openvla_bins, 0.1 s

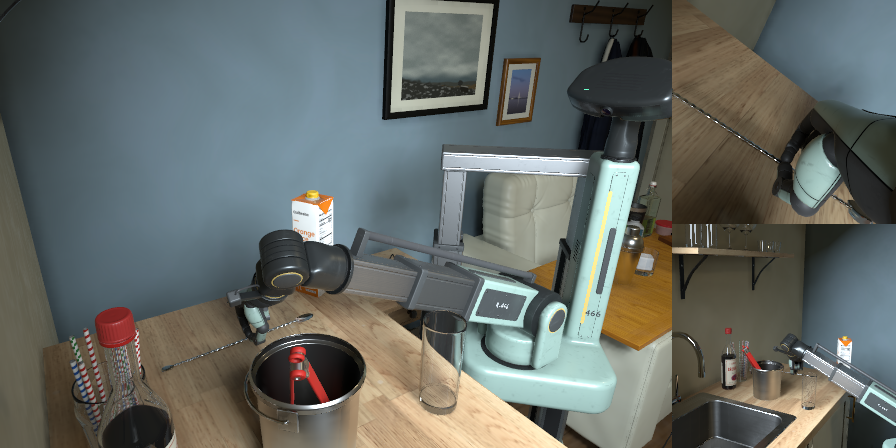R -152 213 854, 0 93 36, -56 -30 77, 0, tips 18 39 106, 19 54 107, 7 44 64, -10 42 58. Camera 534, 0 -93 -36

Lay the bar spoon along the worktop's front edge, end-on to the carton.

133 127 131 128 118 124 0 128 128 128 128 128 128 128 128 128 128 128 128
